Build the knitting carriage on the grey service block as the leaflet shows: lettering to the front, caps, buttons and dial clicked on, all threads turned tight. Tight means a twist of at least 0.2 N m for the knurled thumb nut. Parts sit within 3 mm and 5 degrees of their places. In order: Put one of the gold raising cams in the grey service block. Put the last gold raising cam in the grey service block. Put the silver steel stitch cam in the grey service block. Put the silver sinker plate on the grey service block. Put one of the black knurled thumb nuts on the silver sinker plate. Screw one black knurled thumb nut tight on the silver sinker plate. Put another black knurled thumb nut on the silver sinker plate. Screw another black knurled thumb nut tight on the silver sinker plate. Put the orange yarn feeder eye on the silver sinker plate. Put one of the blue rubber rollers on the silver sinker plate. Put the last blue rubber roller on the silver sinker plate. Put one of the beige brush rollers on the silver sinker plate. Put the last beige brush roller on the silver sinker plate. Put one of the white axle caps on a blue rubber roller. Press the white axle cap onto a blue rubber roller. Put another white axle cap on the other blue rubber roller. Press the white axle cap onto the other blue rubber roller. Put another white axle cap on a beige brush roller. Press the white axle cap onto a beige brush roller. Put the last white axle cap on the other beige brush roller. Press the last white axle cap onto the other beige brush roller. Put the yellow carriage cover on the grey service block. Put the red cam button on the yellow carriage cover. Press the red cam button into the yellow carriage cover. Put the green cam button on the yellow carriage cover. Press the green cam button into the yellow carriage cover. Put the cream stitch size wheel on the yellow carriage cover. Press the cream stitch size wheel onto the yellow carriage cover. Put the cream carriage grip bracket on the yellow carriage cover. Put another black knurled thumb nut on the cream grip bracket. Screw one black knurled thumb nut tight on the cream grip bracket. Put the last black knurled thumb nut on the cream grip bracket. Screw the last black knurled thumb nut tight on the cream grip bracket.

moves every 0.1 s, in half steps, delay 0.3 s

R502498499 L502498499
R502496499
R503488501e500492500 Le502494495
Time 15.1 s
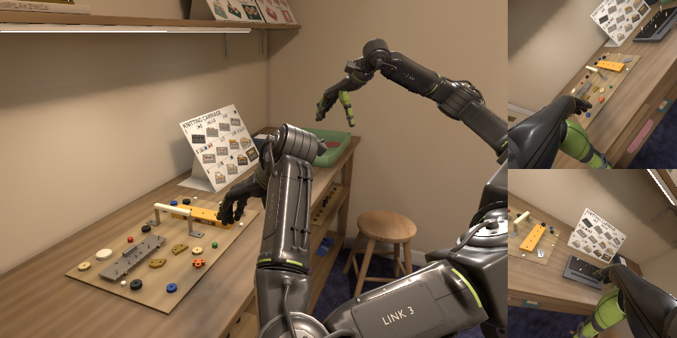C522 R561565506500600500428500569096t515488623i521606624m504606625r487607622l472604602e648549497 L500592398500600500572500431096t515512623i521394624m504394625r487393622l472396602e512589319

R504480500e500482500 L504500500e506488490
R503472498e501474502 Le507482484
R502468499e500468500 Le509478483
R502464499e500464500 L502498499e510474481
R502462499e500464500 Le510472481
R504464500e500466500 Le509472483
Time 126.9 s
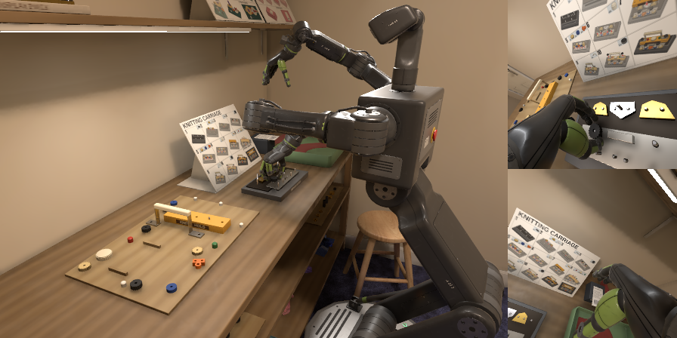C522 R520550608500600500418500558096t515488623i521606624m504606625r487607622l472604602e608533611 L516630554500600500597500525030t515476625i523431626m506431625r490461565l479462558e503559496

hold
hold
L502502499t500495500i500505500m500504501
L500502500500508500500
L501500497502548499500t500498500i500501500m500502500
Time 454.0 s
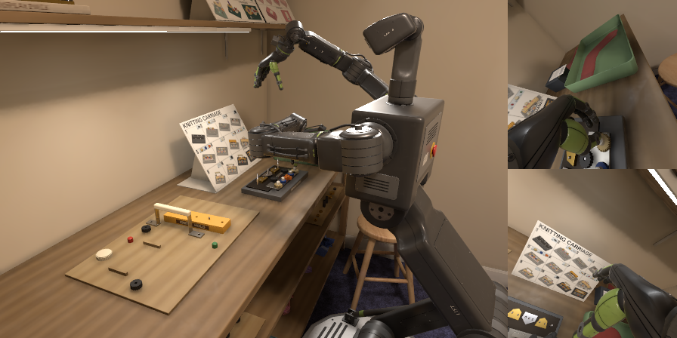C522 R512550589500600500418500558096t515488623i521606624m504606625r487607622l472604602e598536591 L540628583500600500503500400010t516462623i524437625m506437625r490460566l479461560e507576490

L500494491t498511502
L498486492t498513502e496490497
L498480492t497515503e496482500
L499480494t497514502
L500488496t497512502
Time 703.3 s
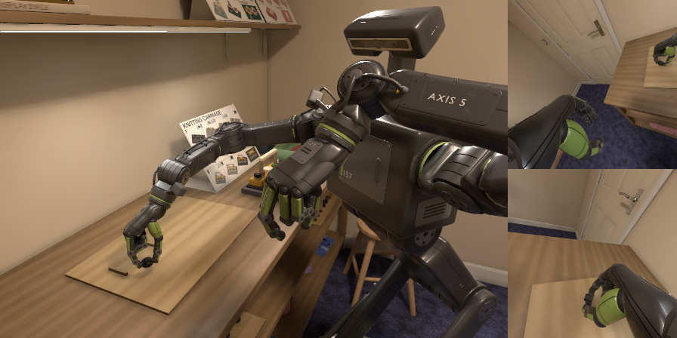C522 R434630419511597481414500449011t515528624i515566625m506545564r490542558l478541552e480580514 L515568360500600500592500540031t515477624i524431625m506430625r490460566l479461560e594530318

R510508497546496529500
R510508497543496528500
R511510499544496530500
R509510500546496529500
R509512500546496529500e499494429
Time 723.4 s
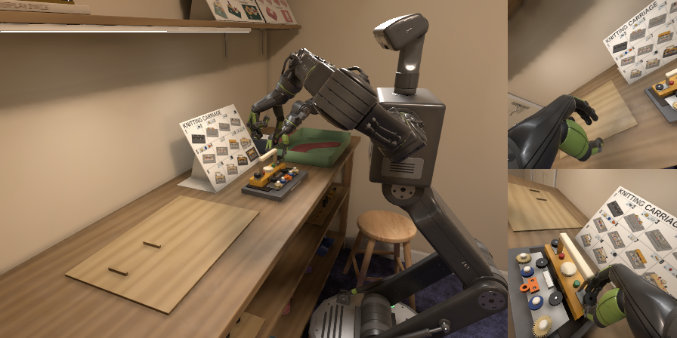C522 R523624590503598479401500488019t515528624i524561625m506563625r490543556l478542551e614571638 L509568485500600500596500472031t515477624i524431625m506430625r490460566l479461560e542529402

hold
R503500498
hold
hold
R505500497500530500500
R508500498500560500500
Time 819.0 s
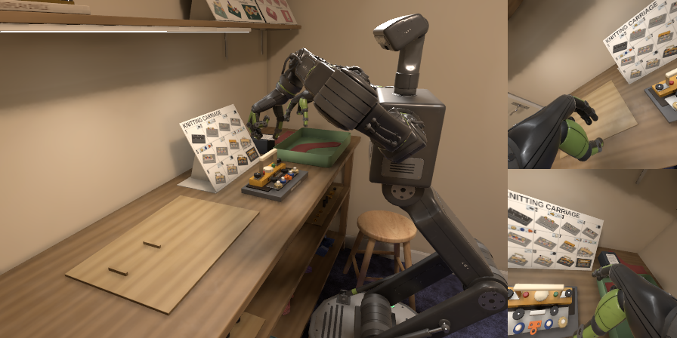C522 R540584585483598488444500583096t515488623i524605624m506607625r490541566l479539560e603548634 L509568485500600500596500472031t515477624i524431625m506430625r490460566l479461560e542529402

hold
hold
hold
hold
hold
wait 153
done
